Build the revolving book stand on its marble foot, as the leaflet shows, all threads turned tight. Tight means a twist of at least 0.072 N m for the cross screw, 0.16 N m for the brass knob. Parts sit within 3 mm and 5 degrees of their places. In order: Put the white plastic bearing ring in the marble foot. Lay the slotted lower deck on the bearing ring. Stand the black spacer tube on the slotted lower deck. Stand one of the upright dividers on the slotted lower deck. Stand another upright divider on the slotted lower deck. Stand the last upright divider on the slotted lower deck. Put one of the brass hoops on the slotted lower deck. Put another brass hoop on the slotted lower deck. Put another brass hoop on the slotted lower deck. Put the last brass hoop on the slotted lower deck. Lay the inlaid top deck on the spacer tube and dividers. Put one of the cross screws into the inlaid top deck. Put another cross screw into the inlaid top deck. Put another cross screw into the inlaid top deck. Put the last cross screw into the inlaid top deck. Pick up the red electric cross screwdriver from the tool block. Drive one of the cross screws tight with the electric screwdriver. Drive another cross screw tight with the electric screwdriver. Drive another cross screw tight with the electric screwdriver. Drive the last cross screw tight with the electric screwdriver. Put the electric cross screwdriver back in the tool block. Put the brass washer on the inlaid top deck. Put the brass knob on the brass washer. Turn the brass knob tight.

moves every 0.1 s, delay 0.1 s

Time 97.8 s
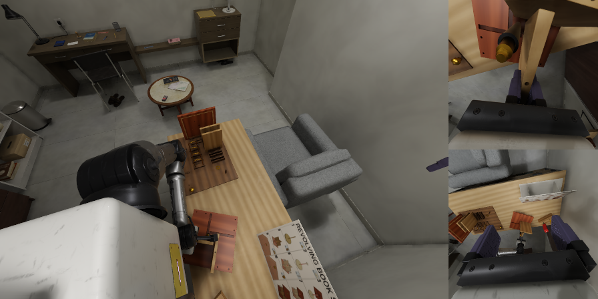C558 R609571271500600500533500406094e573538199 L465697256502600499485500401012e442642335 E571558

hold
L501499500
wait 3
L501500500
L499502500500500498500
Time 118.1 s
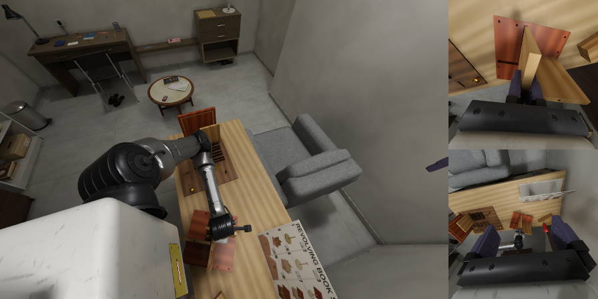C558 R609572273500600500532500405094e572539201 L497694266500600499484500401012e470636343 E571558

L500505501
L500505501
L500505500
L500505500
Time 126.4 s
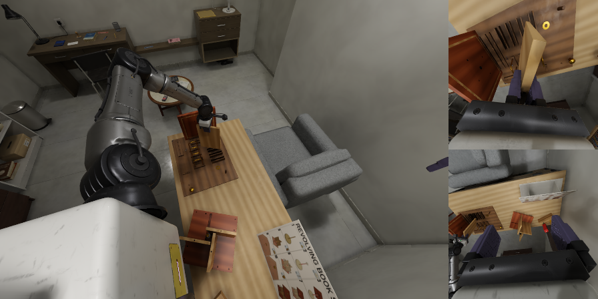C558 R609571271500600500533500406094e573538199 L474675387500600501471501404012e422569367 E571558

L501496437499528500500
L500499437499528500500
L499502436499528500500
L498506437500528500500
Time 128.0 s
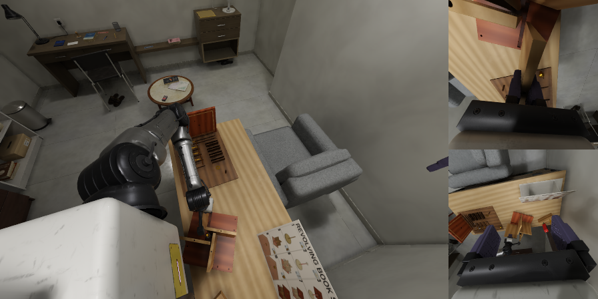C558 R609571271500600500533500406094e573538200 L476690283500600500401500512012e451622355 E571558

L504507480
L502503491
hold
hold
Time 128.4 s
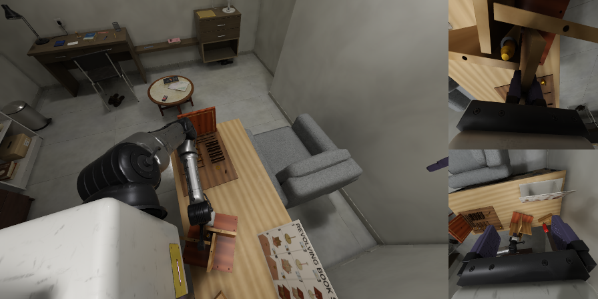C558 R609571271500600500533500406094e573538199 L477693275500600500401500515012e454627351 E571558

hold
hold
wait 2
L500501500
L499503501
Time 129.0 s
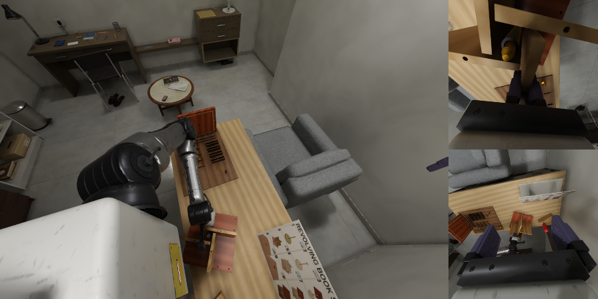C558 R609571271500600500533500406094e573538199 L477693275500600500401500515012e454627351 E571558

L499505501
L500505501
L500505500
L500505500
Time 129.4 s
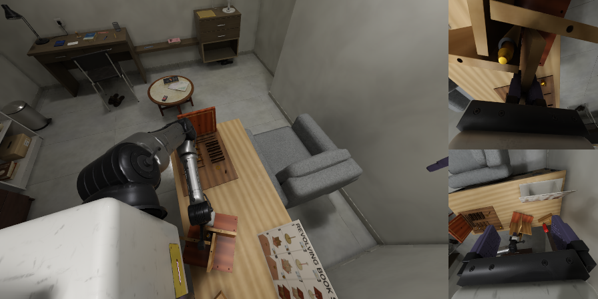C558 R609571271500600500533500406094e573538199 L477695276500600500401500515012e454627351 E571558

L500505500
L500505500
L500504500
hold
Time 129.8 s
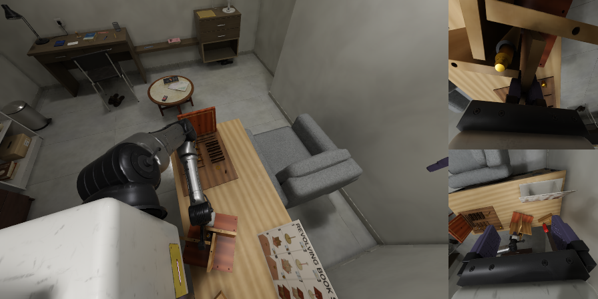C558 R609571271500600500533500406094e573538199 L477698276500600500401500515012e454628350 E571558

hold
L500500500500500500510
L500500500500500500506
hold
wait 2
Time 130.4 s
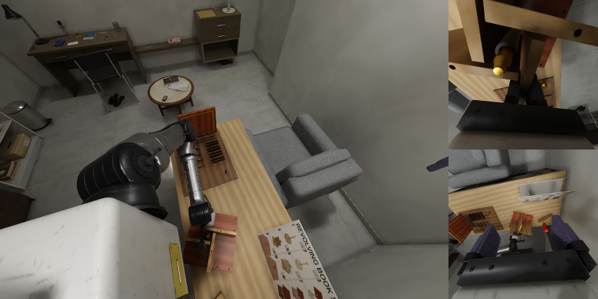C558 R609571271500600500533500406094e573538199 L477698275500600500401500515018e454628350 E571558

hold
hold
hold
L500487500
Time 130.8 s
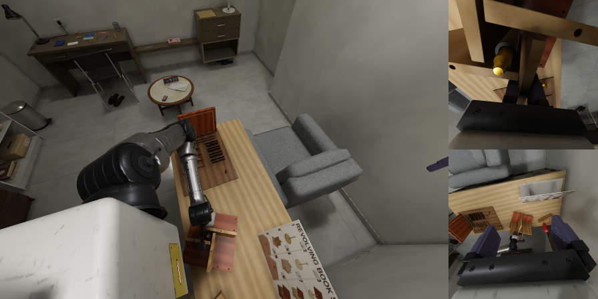C558 R609571271500600500533500406094e573538199 L477698275500600500401500515018e454628350 E571558

L501474501500499500506
L505470507500494500500e502487510
L511473514500487500500
L520483523500480500500
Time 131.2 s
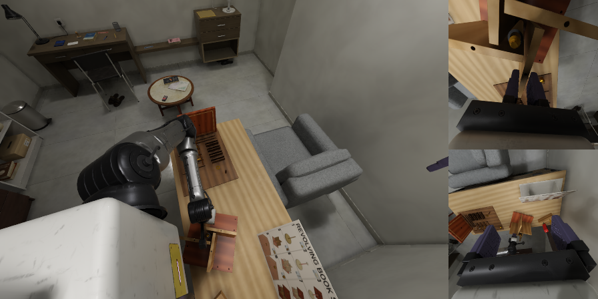C558 R609571271500600500533500406094e573538199 L480686279500600500400500505019e454623354 E571558

L525495531500474500500
L528501536500471500500
L527503537500471500500
L523504538500472500500
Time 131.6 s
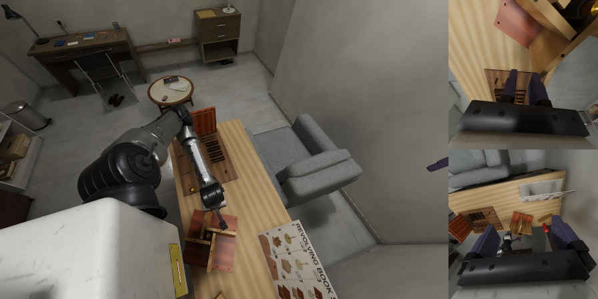C558 R609571271500600500533500406094e573538199 L491686293500600500407500464024e450614360 E571558

L518504538500472500500
L513504540500472500500
L508504540500472500500
L499505542500471500500
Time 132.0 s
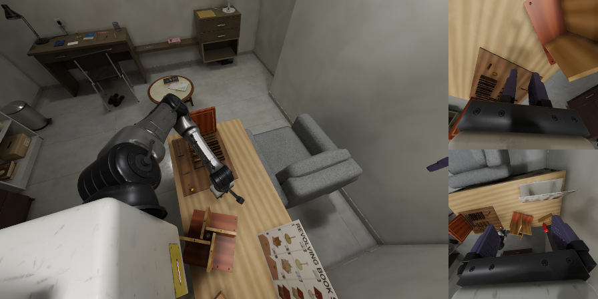C558 R609571271500600500533500406094e573538199 L497687310500600500430500429024e445606363 E571558

L491506544500471500500
L480506545501472500500
L472506546501473500500
L464508546500474499500
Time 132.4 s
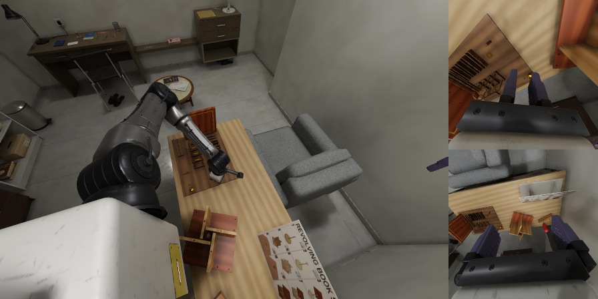C558 R609571271500600500533500406094e573538199 L489690330499600501466500406024e435595366 E571558

L461510545500476499500
L460513542500478500500
L461516542500478500500
L462520541500479500500
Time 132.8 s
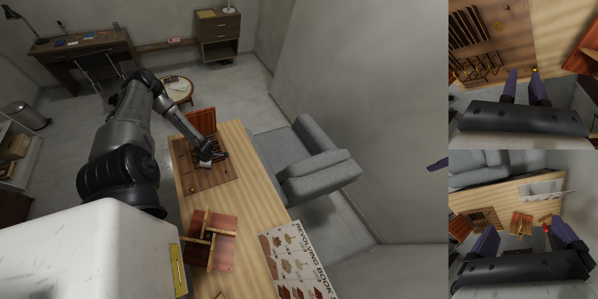C558 R609571271500600500533500406094e573538199 L472696349500600500501500400024e427584367 E571558

L463524540500482500500
L465529538500484500500
L468531535500485500500
L475532526500489500500
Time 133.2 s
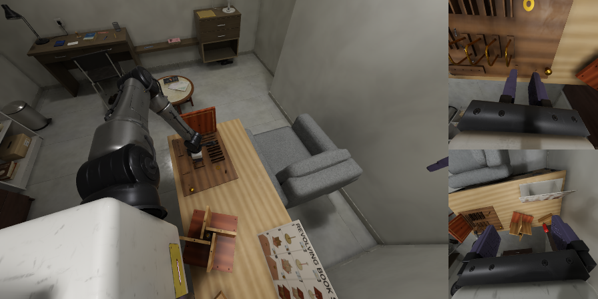C558 R609571271500600500533500406094e573538199 L457708365500600500527500404024e426586366 E571558

L484531518501493500500
L491526509501496501500
L496519504e507516497
L499510502500500500500e506508499
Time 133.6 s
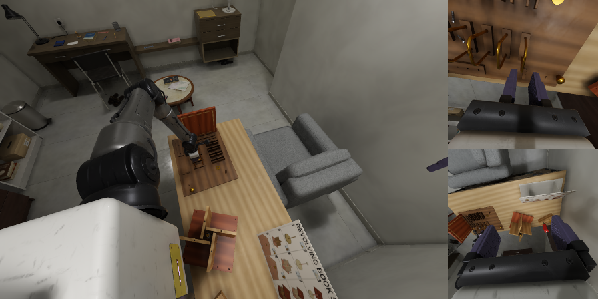C558 R609571271500600500533500406094e573538199 L452719370499600500534501406024e428595364 E571558

hold
hold
hold
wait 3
L500512500
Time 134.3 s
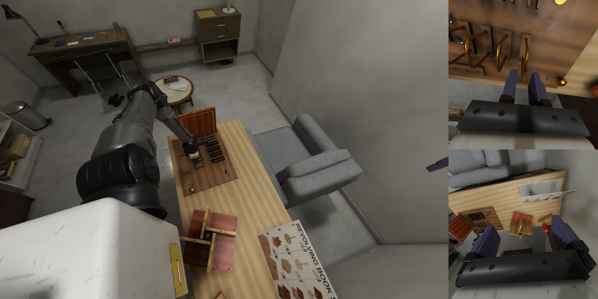C558 R609571271500600500533500406094e573538199 L452720371500600500534500406024e429596364 E571558

L500523499
L500525498
L499520500500499500500
L499511501
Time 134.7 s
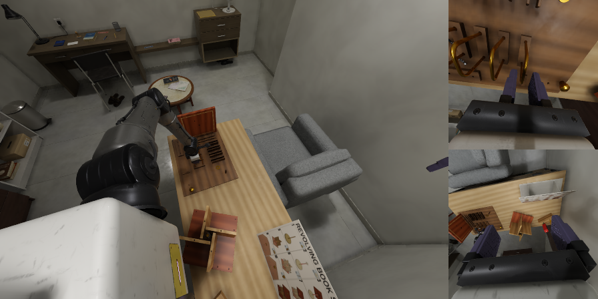C558 R609571271500600500533500406094e573538199 L452729371500600500534500406024e431605362 E571558

hold
hold
L501500501500500500476
L501500500
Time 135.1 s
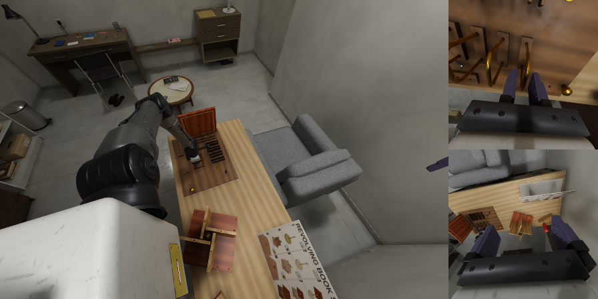C558 R609571271500600500533500406094e573538199 L451730371500600500534500406024e432606361 E571558

hold
hold
hold
hold
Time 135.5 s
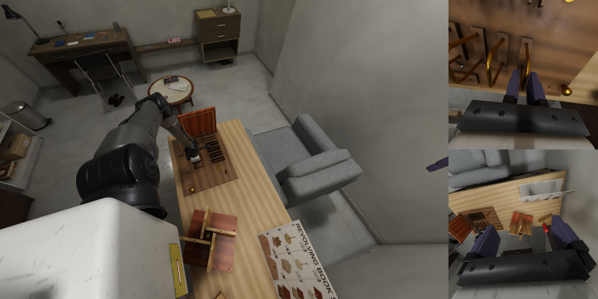C558 R609571271500600500533500406094e573538199 L452730371500600500534500406008e432606361 E571558

hold
hold
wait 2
L500487500
L500472500500501500500
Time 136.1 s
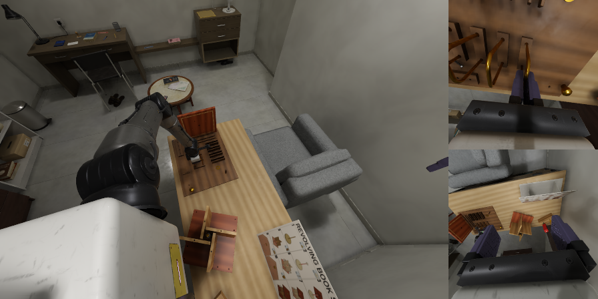C558 R609571271500600500533500406094e573538199 L452730370500600500534500406005e431604362 E571558

L501459498500507500500
L506454491500514500500
L515456480500521500500
L522464470499527500500
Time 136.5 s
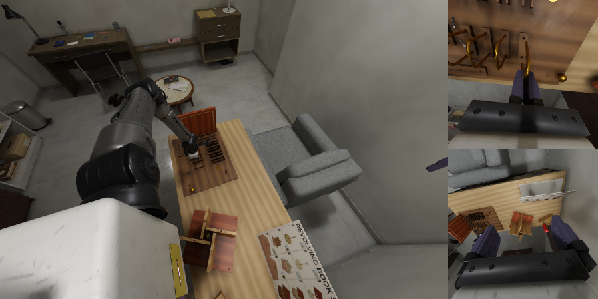C558 R609571271500600500533500406094e573538199 L454712368500600501520501402005e426587366 E571558

L529473461499529500500
L533480456499530500500
L535486452500530500500
L537489450500530499500
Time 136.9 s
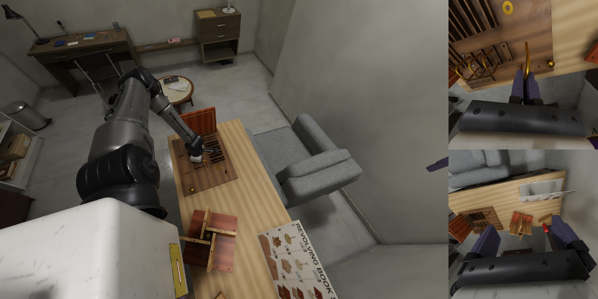C558 R609571271500600500533500406094e573538199 L466701351499600500476500403005e427586367 E571558

L537490451500529500500
L537490451500529500500
L537491450499529500500e524528497
L536491450500528500500
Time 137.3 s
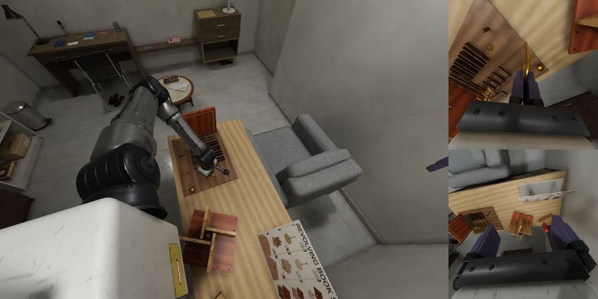C558 R609571271500600500533500406094e573538199 L482696329500600500437500422005e435597365 E571558

L536491450500528500500
L535492449500529500500
L536493449500529500500
L536493449500528500500
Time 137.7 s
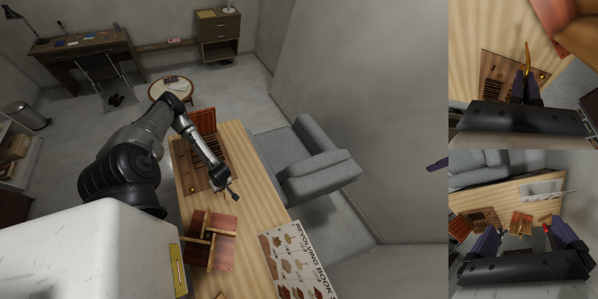C558 R609571271500600500533500406094e573538199 L498693308500600501410500457005e451612361 E571558

L535494449500528500500e551529479
L534495449499528500500
L534496448499529500500
L531497448500529500500
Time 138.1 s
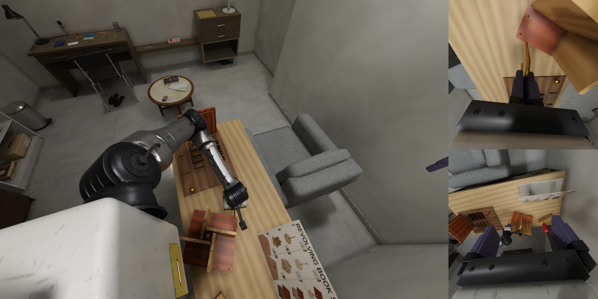C558 R609571271500600500533500406094e573538199 L513690285500600500400500498005e474624350 E571558

L525499448500529500500
L519501451500529500500
L512503453500529499500
L506505454500529499500
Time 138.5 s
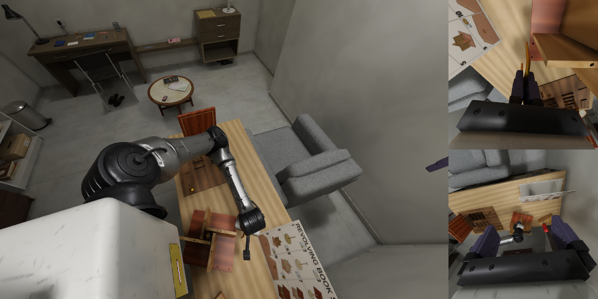C558 R609572273500600500532500405094e572539201 L523691265500600500409500542005e493631337 E571558

L499508455500529500500
L493510457500529500500
L487512459500529500500
L481514461500529500500
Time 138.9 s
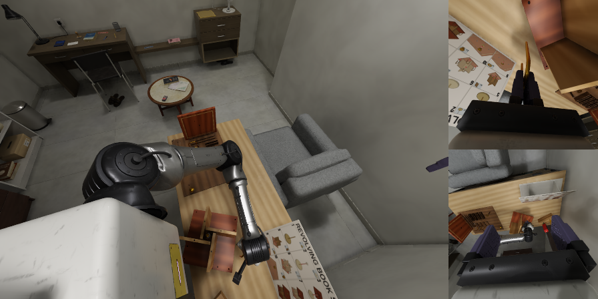C558 R609571273500600500532500405094e572539201 L522695246501600501437500577005e504635322 E571558

L476516463499529500500
L472519467499529501500
L470524474500528501500
L471529482500528500500
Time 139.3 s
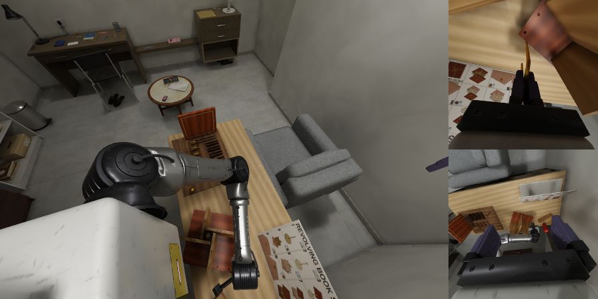C558 R609571271500600500533500406094e573538199 L512702229500600500476500597005e508638307 E571558

L475532493500524500500
L481531501500519500500
L487525505500514500500
L492517505500509500500
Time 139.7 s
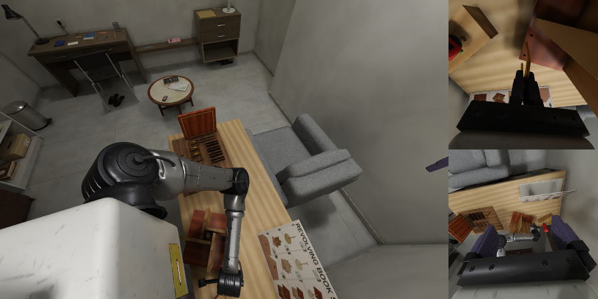C558 R609571271500600500533500406094e573538199 L502716226500600500509499600005e507641302 E571558

L496508504500504500500
hold
L499500500
hold
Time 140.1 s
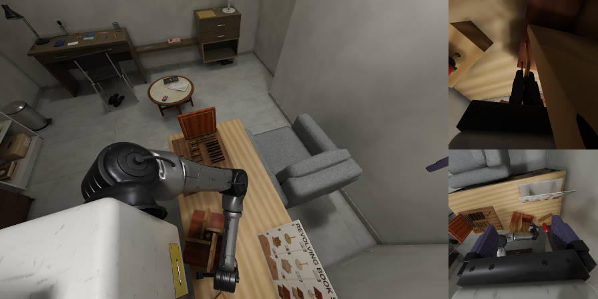C558 R609572273500600500532500405094e572539201 L500720230501600500515500599005e506642304 E571558

L500500500
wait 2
L500500500500501500500
hold
L501502500
L501504500
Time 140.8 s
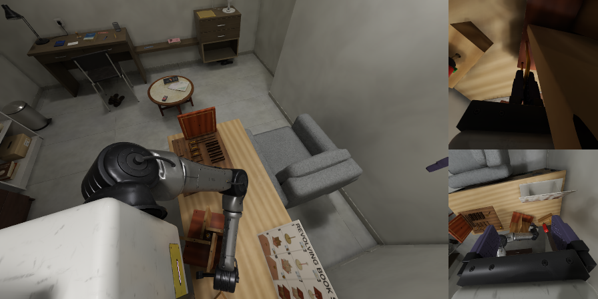C558 R609571271500600500533500406094e573538199 L500720227501600500516500599005e506641302 E571558

L501505500
L501505501
L500506501
L500506500
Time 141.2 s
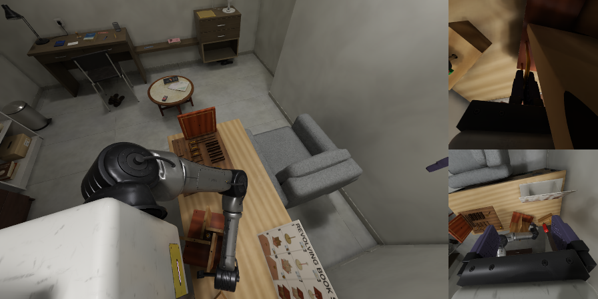C558 R609571271500600500533500406094e573538199 L501722228500600500516500599005e506642302 E571558

L500505500
L501504500
hold
hold
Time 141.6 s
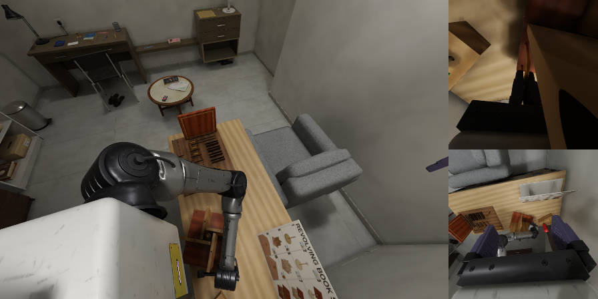C558 R609572273500600500532500405094e572539201 L500724230500600500516500599005e505643303 E571558

L500500500
hold
L500500500500500500510
L500500500500500500507
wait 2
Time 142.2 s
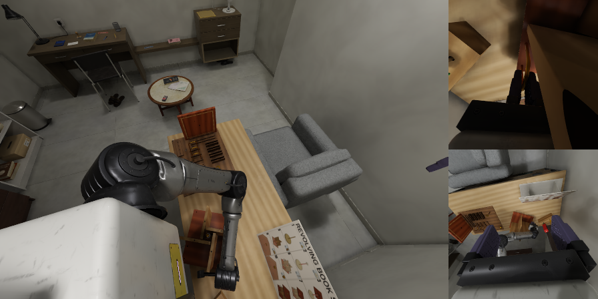C558 R609571271500600500533500406094e573538199 L501724228500600500516499599015e505642301 E571558

hold
hold
hold
hold
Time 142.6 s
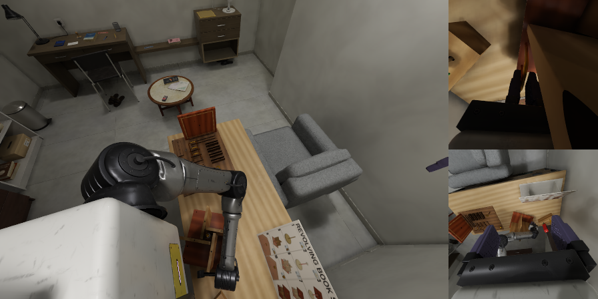C558 R609571271500600500533500406094e573538199 L501724228500600500516500599012e505642301 E571558

L500486500
L500470501500499500511
L501454505500497500500
L500445510500494500500
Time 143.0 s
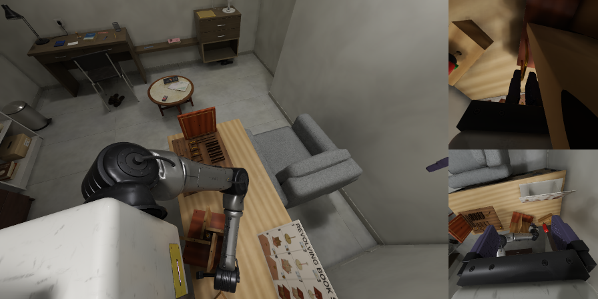C558 R609572273500600500532500405094e572539201 L500713231500600500514500599018e508639307 E571558

L501443522500487500500
L502448533500481501500
L502457543500475501500
L502465548500471500500
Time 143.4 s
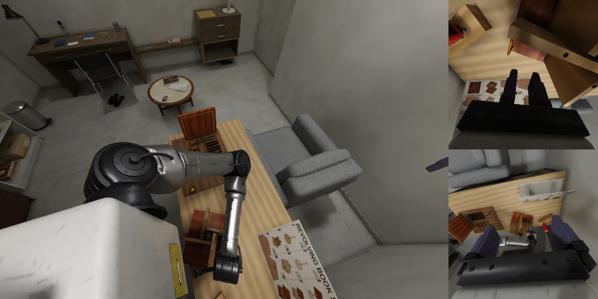C558 R609571271500600500533500406094e573538199 L501689241500600500487500599023e506631322 E571558

L501472552500469500500
L501478553500469500500
L501481553501469500500
L500483552501469500500
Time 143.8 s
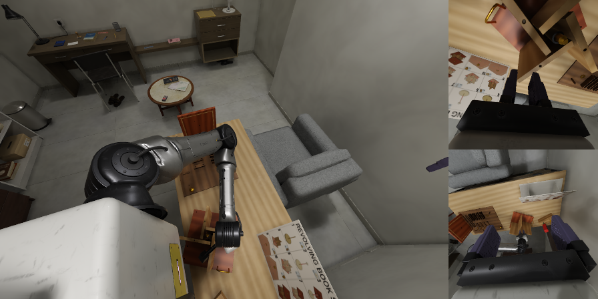C558 R609572273500600500532500405094e572539201 L502679266501600500445500583023e492622346 E571558

L499486552500470500500
L498488552500470500500
L497490553500469500500
L495493553500470500500
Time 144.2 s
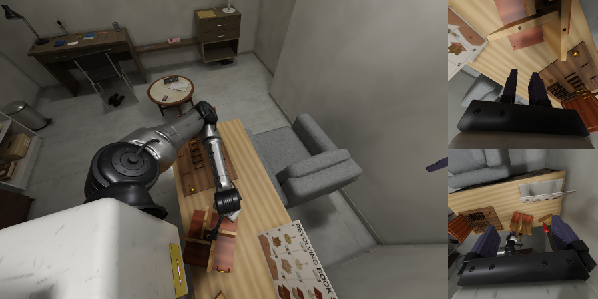C558 R609571271500600500533500406094e573538199 L501673287500600500413500549023e470609360 E571558

L493497553500470500500
L491500553500470500500
L489505554500470500500
L487509554500470500500
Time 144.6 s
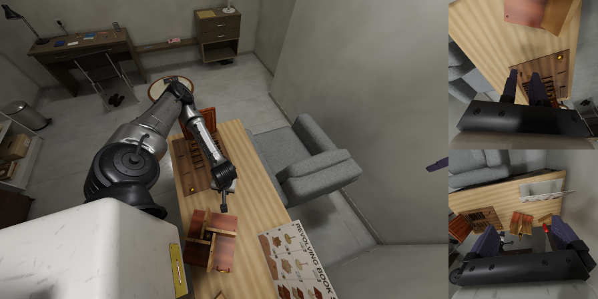C558 R609571271500600500533500406094e573538199 L497673310500600500400500505023e449595368 E571558

L484514553500470501500
L480517552500470500500
L476518550500470500500
L474517549500470500500
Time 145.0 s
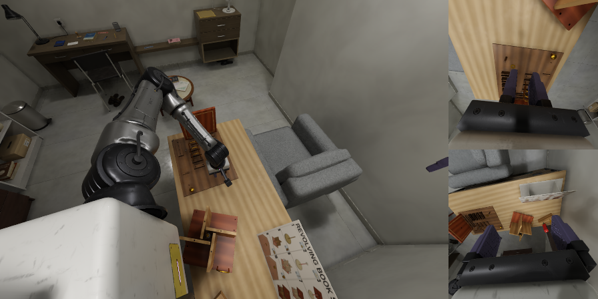C558 R609572273500600500532500405094e572539201 L489681335500600500408500461023e435585371 E571558

L473517546500470500500
L470517544500470500500
L467518543500470500500
L466517542501470500500
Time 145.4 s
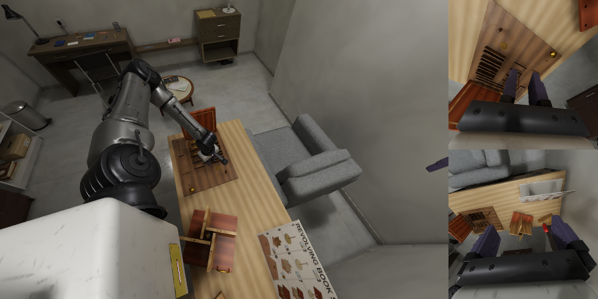C558 R609571271500600500533500406094e573538199 L476688352500600499436500423023e427578368 E571558

L464517541501470500500
L463518540500469500500
L463520538500469501500
L465523534500470501500
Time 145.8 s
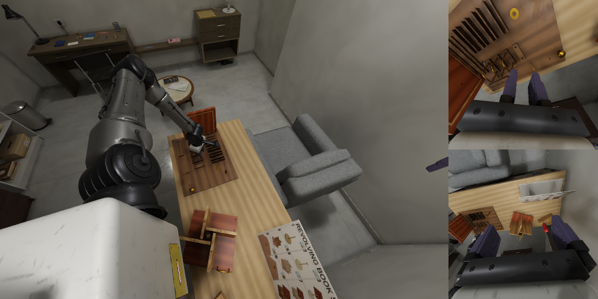C558 R609571271500600500533500406094e573538199 L460696370500600500477500403023e424576367 E571558

L469530530500471500500
L474536525500472500500
L483540517500475500500e519533500
L490539510501480500500e519534498
